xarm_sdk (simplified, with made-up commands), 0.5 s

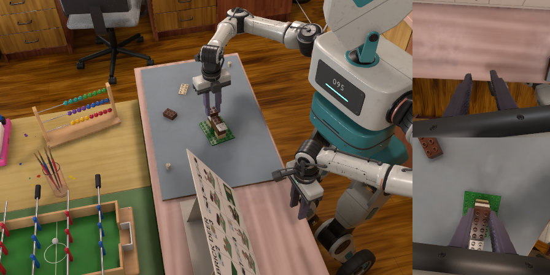R 397 -345 914, 0 0 -100, -99 14 0, 30. L 420 180 927, 0 0 -100, -16 -99 0, 37. Base. Camera 1040 728 2112, -34 -59 -73, -85 52 -3
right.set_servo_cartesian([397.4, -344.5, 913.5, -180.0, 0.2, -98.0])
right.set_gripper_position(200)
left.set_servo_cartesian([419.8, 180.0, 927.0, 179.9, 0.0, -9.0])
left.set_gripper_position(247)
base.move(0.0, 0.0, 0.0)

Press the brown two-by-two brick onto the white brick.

right.set_servo_cartesian([397.4, -344.5, 905.5, -180.1, 0.2, -98.0])
right.set_gripper_position(3)
left.set_servo_cartesian([420.3, 179.6, 926.8, 180.0, 0.1, -9.0])
